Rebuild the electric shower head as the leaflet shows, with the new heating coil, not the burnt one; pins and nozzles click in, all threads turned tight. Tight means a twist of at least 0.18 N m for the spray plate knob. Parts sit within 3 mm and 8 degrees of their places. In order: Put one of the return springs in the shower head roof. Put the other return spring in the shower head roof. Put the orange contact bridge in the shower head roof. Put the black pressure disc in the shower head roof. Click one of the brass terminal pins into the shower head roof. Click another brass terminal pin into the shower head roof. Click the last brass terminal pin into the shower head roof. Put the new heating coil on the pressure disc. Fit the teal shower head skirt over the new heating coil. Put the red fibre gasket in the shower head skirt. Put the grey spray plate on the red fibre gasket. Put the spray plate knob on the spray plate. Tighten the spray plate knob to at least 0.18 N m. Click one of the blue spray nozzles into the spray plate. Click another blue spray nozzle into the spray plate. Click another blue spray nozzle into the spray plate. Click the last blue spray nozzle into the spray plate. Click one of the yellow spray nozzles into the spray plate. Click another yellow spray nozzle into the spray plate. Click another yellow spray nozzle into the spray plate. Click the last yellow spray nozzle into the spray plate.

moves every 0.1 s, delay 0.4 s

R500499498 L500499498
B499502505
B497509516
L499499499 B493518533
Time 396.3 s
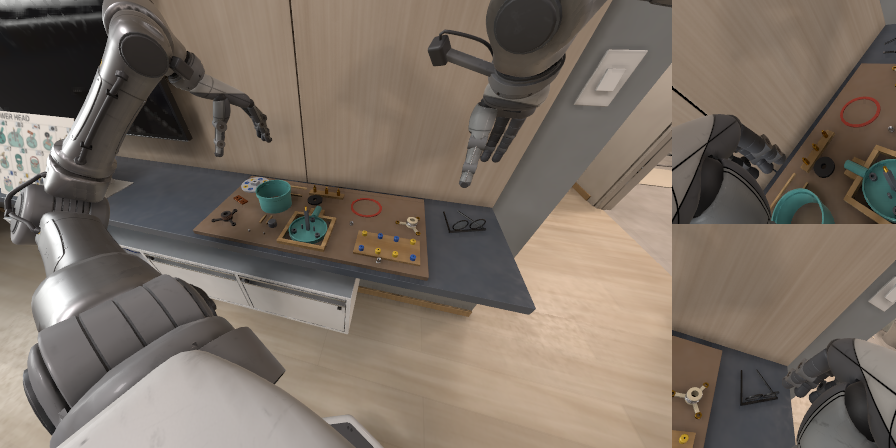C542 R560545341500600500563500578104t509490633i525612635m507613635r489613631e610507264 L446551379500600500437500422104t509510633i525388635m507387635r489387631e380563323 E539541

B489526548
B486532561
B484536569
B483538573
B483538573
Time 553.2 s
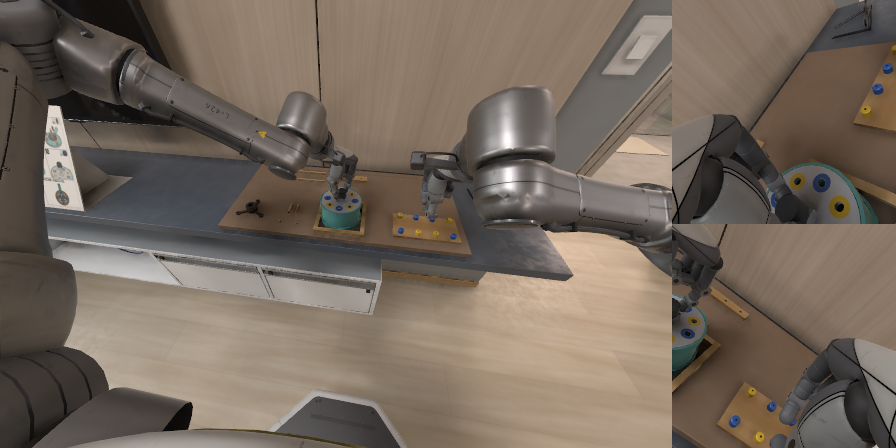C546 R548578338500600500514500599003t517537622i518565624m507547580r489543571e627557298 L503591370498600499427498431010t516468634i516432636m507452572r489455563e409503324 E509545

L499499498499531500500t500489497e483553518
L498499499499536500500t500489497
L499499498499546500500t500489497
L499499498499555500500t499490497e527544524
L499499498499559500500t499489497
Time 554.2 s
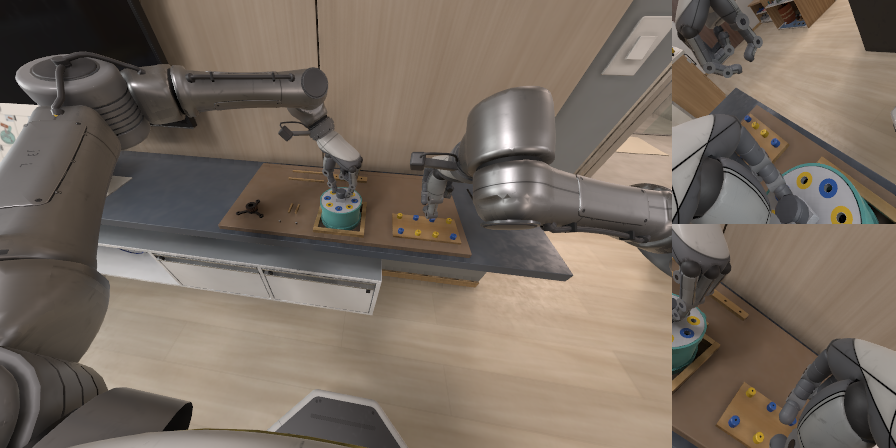C546 R548578338500600500514500599003t517537622i518565624m507547580r489543571e627557298 L503591369499600501422499562011t515468634i516432636m507451568r489453560e419531337 E509545

L499499499501527502500t499488497i502513496
Lt499488497
Lt499488497
Lt499488497
Lt499493498i501507498
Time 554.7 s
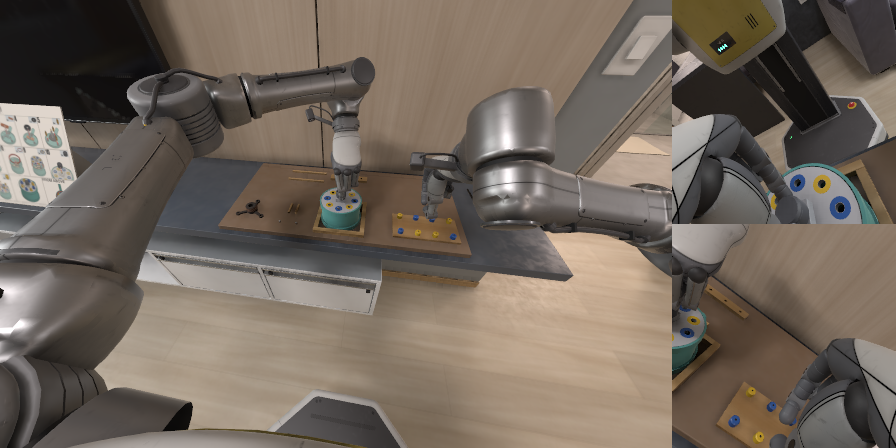C546 R547578338500600500514500599003t517537622i518565624m507547580r489543571e626557298 L503591369501600501504499600011t515469634i517433635m507451568r489453560e441534341 E509545

Lt500499500i500501500
L499499500500489500500t500501500i500499500
L499499500500468500500e478499498
L498499499500450500500t500501500i500500499
L498498499501442499500t500501500i500499500e449490492
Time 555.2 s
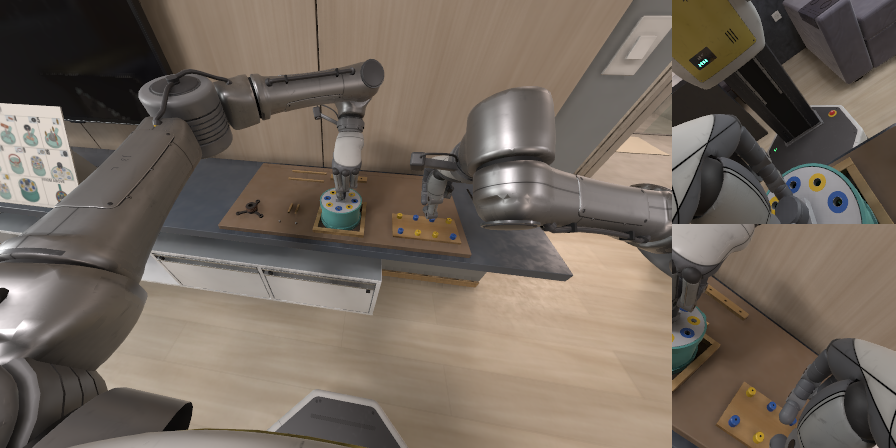C546 R548578338500600500514500599003t517537622i518565624m507547580r489543571e627557298 L503591369500600502506498600012t515470634i516432636m507451568r489453560e442533341 E509545

L499498500501440499500t499504500i500497500
L500498500500440499500i500495500m500501505r500502505e451480484
L500499500500441498500t500502500i500495500m500501506
L500499499501442498500i500497500m500500506r500501506e466465478
L500498499501447498500i500500499m500500506r500501506
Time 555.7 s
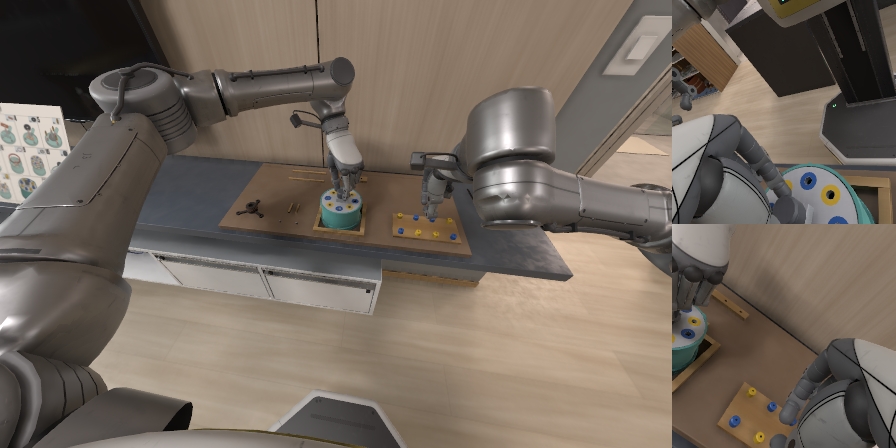C546 R548578338500600500514500599003t517537622i518565624m507547580r489543571e627558297 L503591369497600502441497581016t515471634i516429636m507451568r489453560e428531339 E509545

L500497498501457498500i500501500m500500502r500501505
L500498498501465498500m500500502r500501504e506457484
L500499499501468499500m500500502
L500499498500469499500e516467489
L500499496500470499500m500500502e499497497
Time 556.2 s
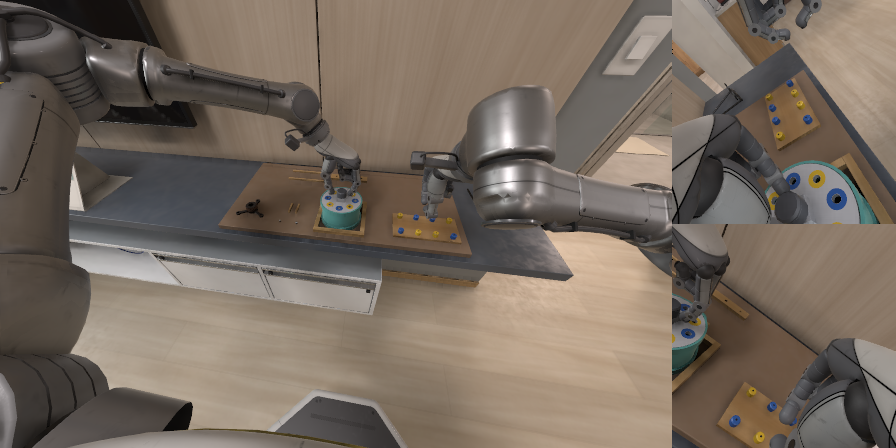C546 R548578338500600500514500599003t517537622i518565624m507547580r489543571e627557298 L503591370497600500400497496020t514474634i516424635m507452576r489456569e409515329 E509545

L500500497500471499500m500500502e486521506
L499500500501470499500
L500499500501463500500
L501499499501452500500
L501498498500444500500e533499512
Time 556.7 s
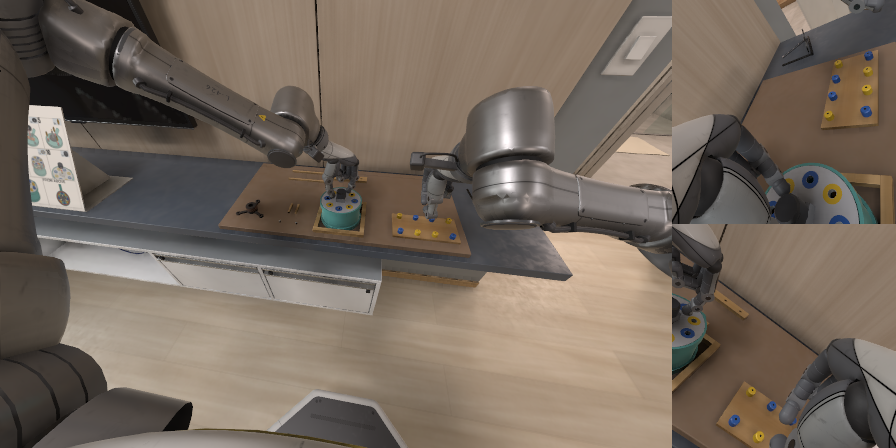C546 R548578339500600500514500599003t517537622i518565624m507547580r489543571e627557298 L503591370498600498417497444020t514474634i516424636m507453578r489457571e412499323 E509545

L500499498500442500500
L500499499500442501500e556489510
L500499499501441501500
L500499498500441502500e561492505
L500500497500441502500
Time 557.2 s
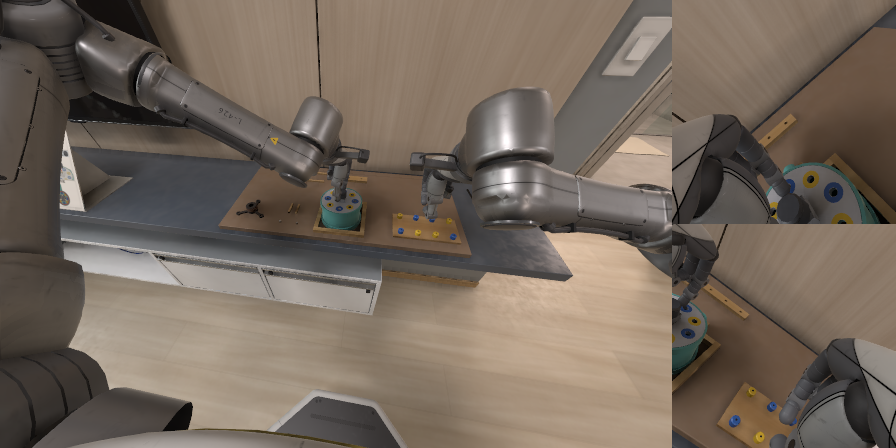C546 R548578339500600500514500599003t517537622i518565624m507547580r489543571e627558298 L503591370500600497482497402020t514474634i516425636m507453580r489457571e415506328 E509545

L500499497500456502500
L500499497500478501500
hold
hold
Li500501500
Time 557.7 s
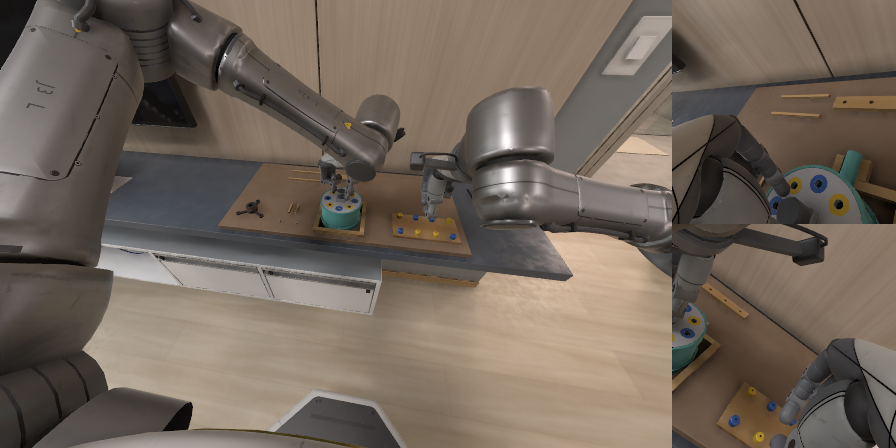C546 R548578339500600500514500599003t517537622i518565624m507547580r489543571e626557298 L503591370502600499575498433020t514474634i516425636m507453580r489457571e441502331 E509545

Lt501496500i500505500
Lt501495500i500506500
Li500506500
L499499499500499500500t500496500i500506500
Lt500500499i500502500
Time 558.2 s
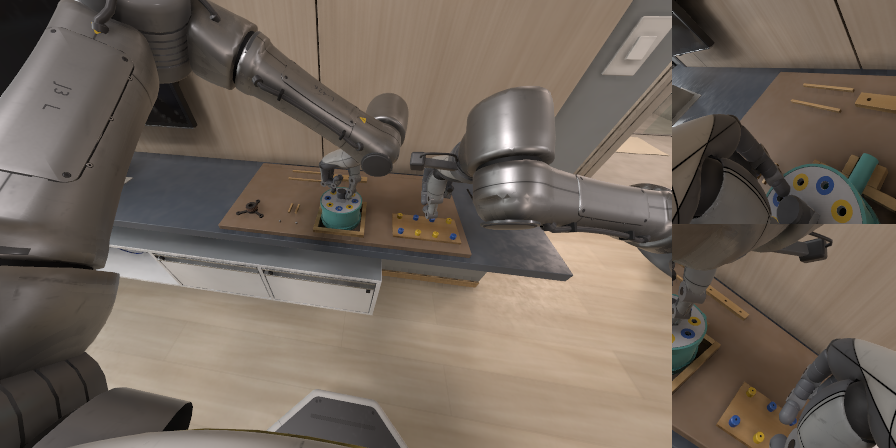C546 R548578338500600500514500599003t517537622i518565624m507547580r489543571e627557298 L503591370502600499581498441019t515474634i516425636m507453580r489457571e446502331 E509545

L499499499500503500500t500495499i500506498r500500499
L499500500499521500500t501490497i502510496m500500497r500500497
L499499500499541500500t501487497i502513496e468499499
L499499499500551499500t501487497m500500497r500500497
L499498499500553499500t501487497m500500497r500500497
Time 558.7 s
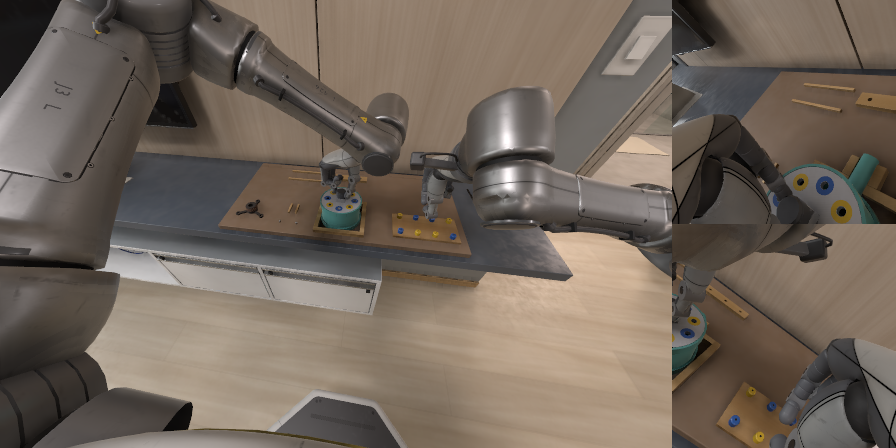C546 R548578338500600500514500599003t517537622i518565624m507547580r489543571e627557298 L503591370501600499581498441013t515471634i516431636m507453580r489457571e446502331 E509545

L499499499500553499500t501488497m500500497r500500497e449510495
L499499499500553499500t500489497m500500497r500499497
L500498499500553498500t501488497m500500497r500499497e453511491
L499499499499553498500t500489497m500500497r500499497
L499499498499552499500t500489497i502513496m500500497r500499497
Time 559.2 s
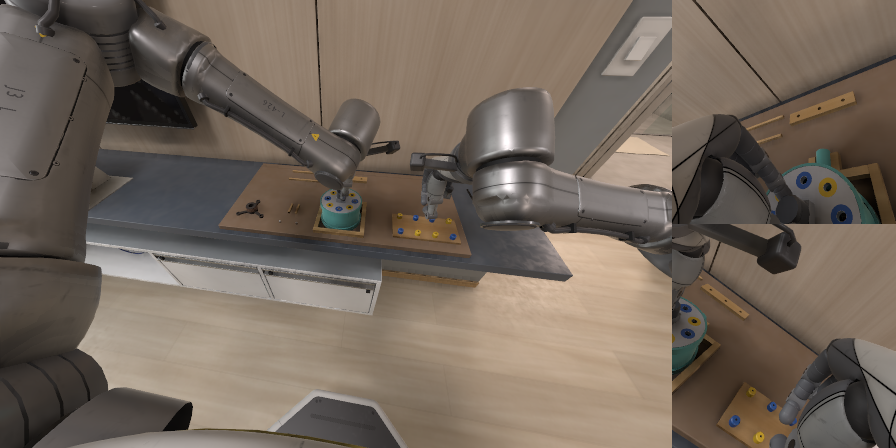C546 R548578338500600500514500599003t517537622i518565624m507547580r489543571e627558298 L503591370499600497520498402011t515469634i516432635m507452575r489457567e430503330 E509545

L499499498499549499500t500489497m500500497e486494491
L500498499500532498500t500490497m500500497r500499498
L500498499500514498500t500490498m500499498r500499499
Lt500490498r500499499
Lt500490497
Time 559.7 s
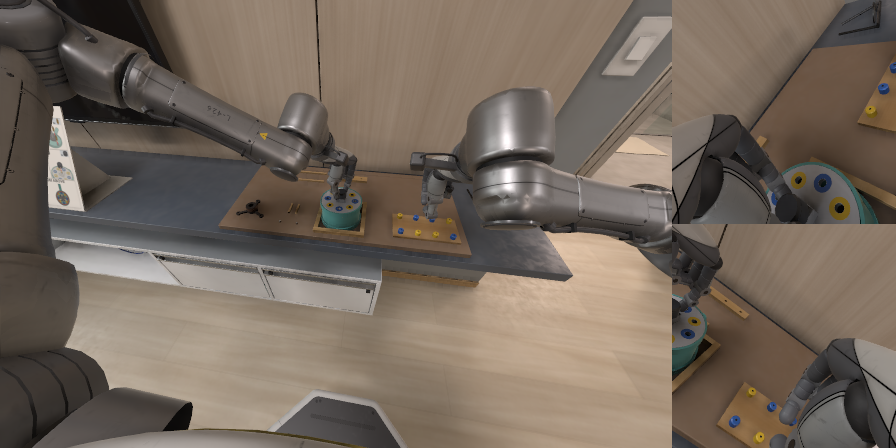C546 R548578338500600500514500599003t517537622i518565624m507547580r489543571e627558298 L503591370497600498434497425010t516468634i516431636m507452571r489455562e410507326 E509545

L499499499500500500500t500487496i503517495
L499499499500509500500t502477492i505526490m499501501r500500501
L499499499500519501500t503469487i507534484
L500499499500525501500t502469487
L500498498500526500500t503469487i505535483m500499499r500500499
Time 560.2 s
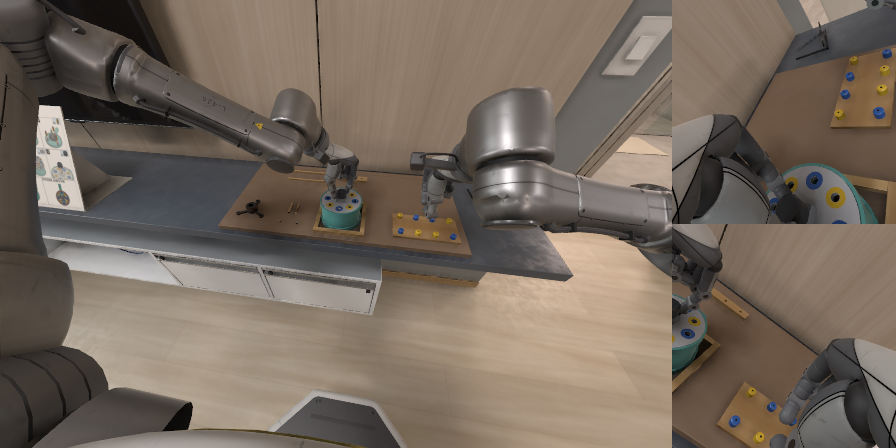C546 R548578338500600500514500599003t517537622i518565624m507547580r489543571e627557298 L503591370499600499420498440011t516468634i516431635m507451568r489454560e408505324 E509545

L500498498500527500500t503468487i507535484
L499498498499527500500t503468487
L499498498499527500500t503468487
L499498498500527500500t503468487
L500498498500527501500t503469487e509526513
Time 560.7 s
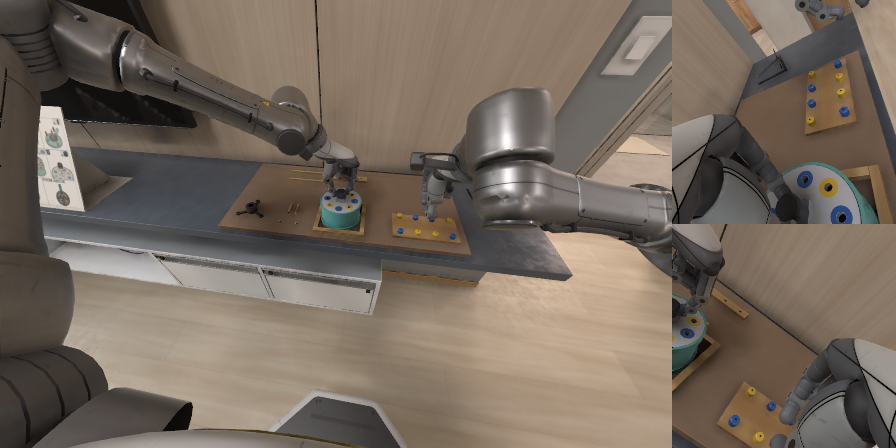C546 R548578338500600500514500599003t517537622i518565624m507547580r489543571e627557298 L503591370498600500403498476009t516467634i516432635m507451568r489454560e409506325 E509545

L500499498500527501500t502469487
L500499498500527501500t502469487
L499499498500527500500t502469487
L499499498500527501500t502469487e522514511
L499499498500526501500t502469487
